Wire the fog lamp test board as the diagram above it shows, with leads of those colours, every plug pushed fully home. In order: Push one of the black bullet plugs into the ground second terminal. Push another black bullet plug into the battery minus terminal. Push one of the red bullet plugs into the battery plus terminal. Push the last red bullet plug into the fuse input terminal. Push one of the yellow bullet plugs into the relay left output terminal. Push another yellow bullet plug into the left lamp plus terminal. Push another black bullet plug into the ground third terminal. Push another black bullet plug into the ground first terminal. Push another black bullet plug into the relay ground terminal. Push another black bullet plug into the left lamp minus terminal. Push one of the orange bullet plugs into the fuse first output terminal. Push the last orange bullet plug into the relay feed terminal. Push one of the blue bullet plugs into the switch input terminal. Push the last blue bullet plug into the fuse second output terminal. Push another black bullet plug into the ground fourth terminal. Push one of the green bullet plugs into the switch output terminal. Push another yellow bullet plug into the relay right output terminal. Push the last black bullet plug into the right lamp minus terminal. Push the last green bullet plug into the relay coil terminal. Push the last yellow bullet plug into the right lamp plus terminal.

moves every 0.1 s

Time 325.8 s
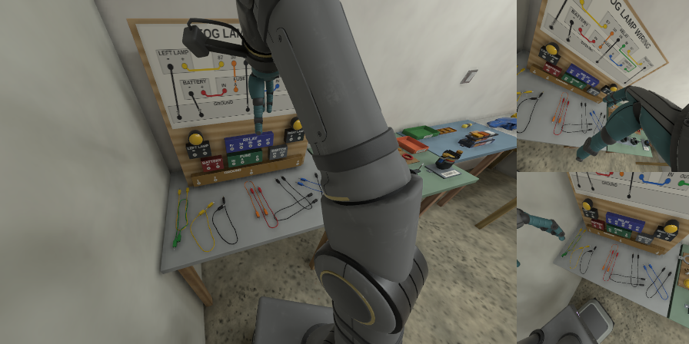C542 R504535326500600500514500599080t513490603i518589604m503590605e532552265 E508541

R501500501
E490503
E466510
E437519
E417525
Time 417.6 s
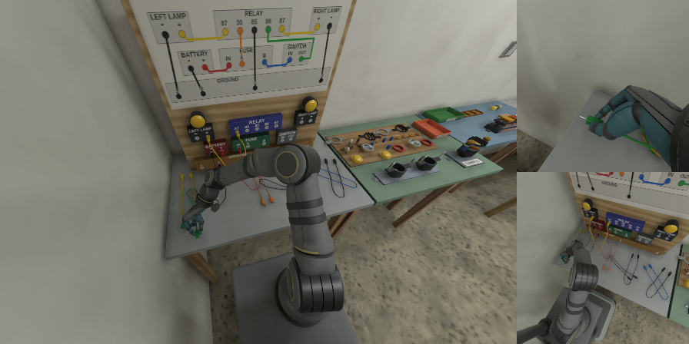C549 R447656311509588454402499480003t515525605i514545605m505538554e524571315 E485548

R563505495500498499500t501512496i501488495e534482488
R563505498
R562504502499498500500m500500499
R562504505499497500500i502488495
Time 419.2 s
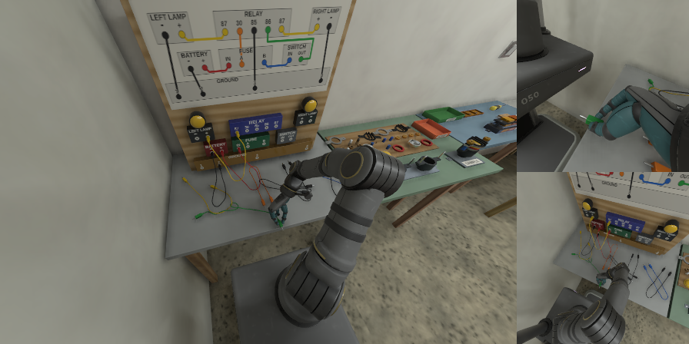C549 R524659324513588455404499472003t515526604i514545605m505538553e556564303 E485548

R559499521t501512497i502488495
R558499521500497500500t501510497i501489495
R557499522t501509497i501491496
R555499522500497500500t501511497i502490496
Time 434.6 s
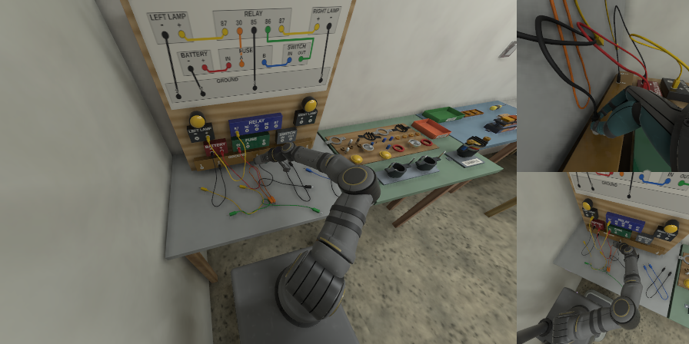C549 R502655404482571568403500474001t513528605i513547605m506537553e568591316 E485548

R500500511t504529486i506474485
R499500512
R499501512i506474485
R501500511t502528486m500501499
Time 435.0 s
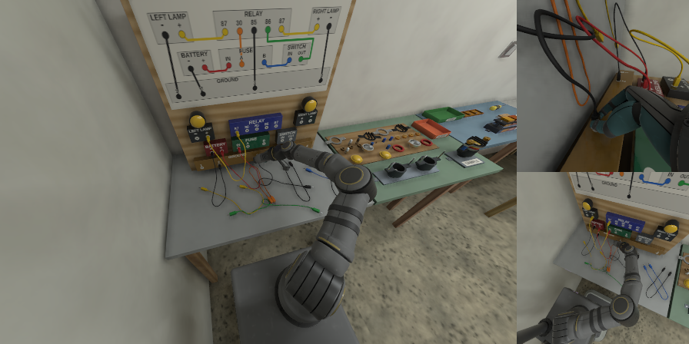C549 R502655406482571568403500474000t515529604i513547605m506537553e567593318 E485548

R502501512
R502501513
R503502514
R503502514
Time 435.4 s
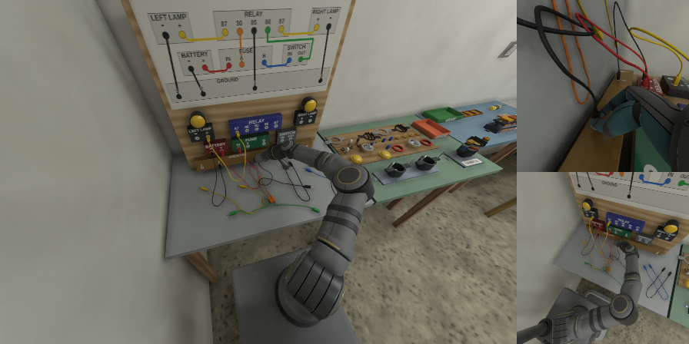C549 R502655408481572567404500474000t517531604i513549605m506538552e566593319 E485548

R503502513
hold
hold
hold
R502502505t499519492i504477490
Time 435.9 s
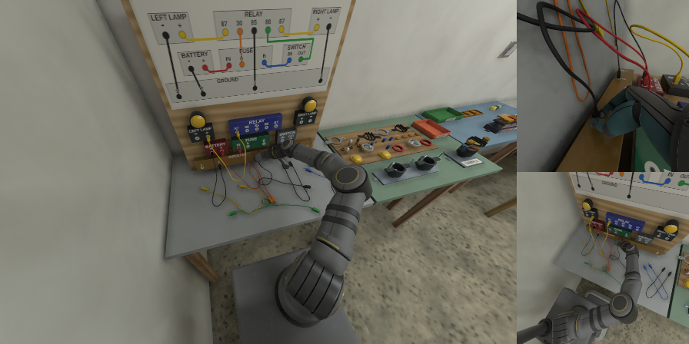C549 R502655409481571567404500473000t517532603i513549606m506538552e565594320 E485548

R501502502t499507498i501492498
R500502501t500499500i499500500
R500501500t500499500i499501500e500495498
R500501500t500498500i500501500
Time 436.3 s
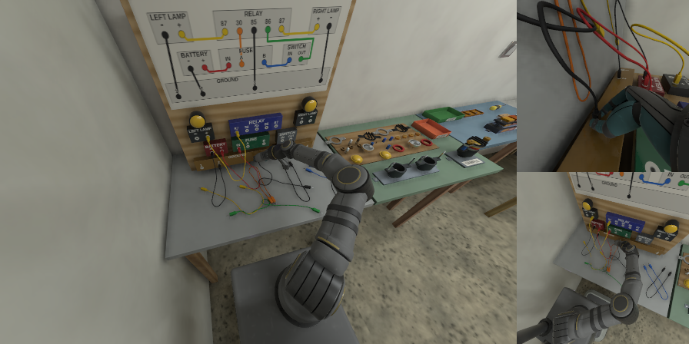C549 R502655408482571568403500474003t517530604i513552606m506538552e566593318 E485548

R500500498t500498500i500501499
R502497495499501500500t499494500i500505499m500500501
R505493490499502499500t498488501i500511499m500497503
R509487482498504499500t497484501i500515500m500497505
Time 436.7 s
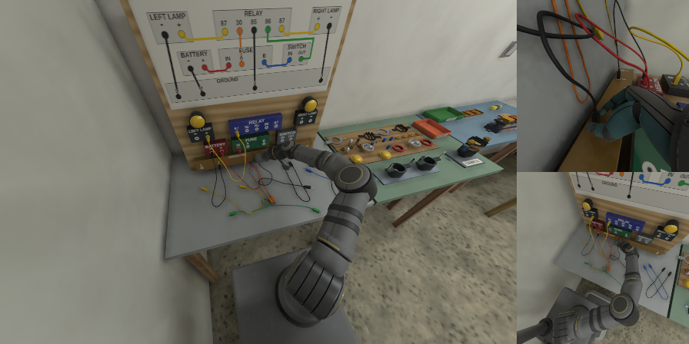C549 R503654406483572568403500476014t516521604i513560605m506536554e566591317 E485548

R513482475496507499500t497486500i500512500m500499507
R517481473491510499500m499501506
R520483475486513498500m499501504
R520487481482514498500t499498500m500501502
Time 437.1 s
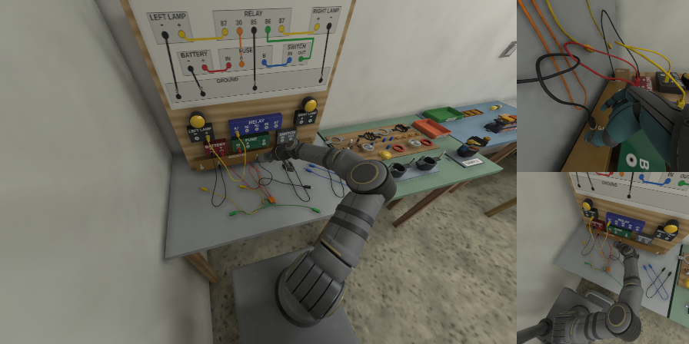C549 R508649398492578562401500486029t514510604i513569605m505536561e568581310 E485548

R519490487480515498500
R517493491479515499500m500500501
R517494495478515500500
R516496497478514501500
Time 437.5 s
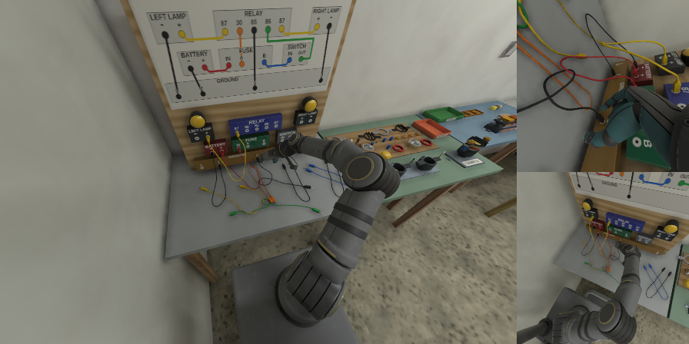C549 R514647394501590543400499503031t513509604i513569605m505537562e563573308 E485548

R517498498478514501500
R517499499479514502500
R517500499479515503500
R517500500479515504500
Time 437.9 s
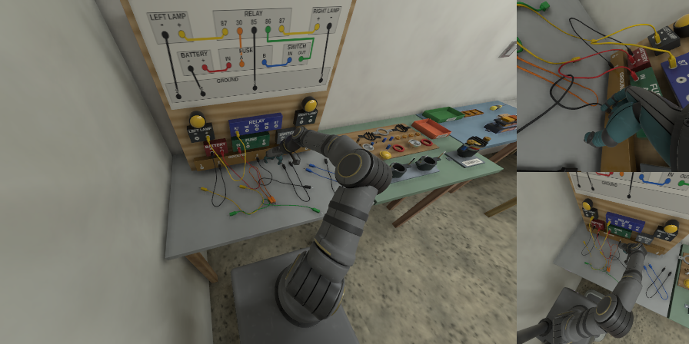C549 R520647393503598520402499519031t513509604i513569605m505537562e559572310 E485548

R516501501479514504500
R516501501479514505500
R516502501479514506500
R517502501480515507500
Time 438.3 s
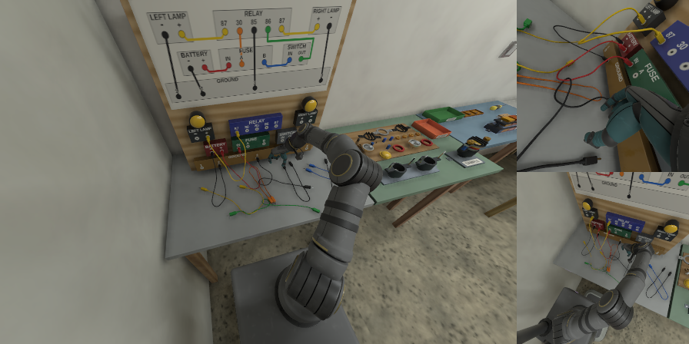C549 R525647392499600497406500534031t513509604i513569605m505537562e558576313 E485548

R517502501481516508500
R517502502482517508500
R516502502483517509500
R517502502484518509500
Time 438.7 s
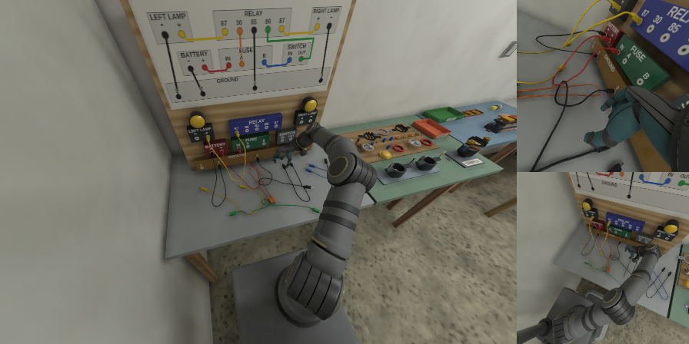C549 R530648392487597479414500551031t513509604i513569605m505537562e559581316 E485548

R516502502486519510500
R516502501487520510500
R516502502488521510500
R515501502489521510500
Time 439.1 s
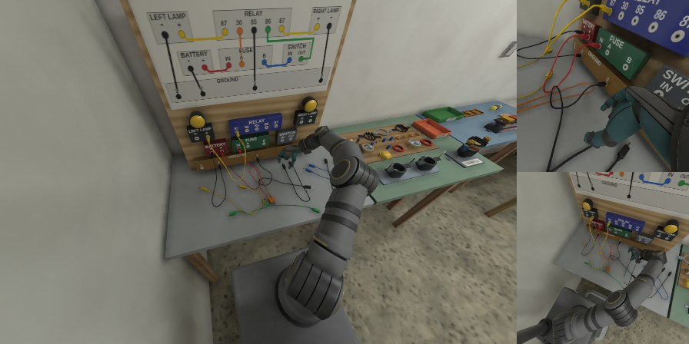C549 R534649392471591470427500568031t513509604i513569605m505537562e562584317 E485548

R515501502491522509500
R514501502492522509500
R513501501493523509500
R513500501494524509500
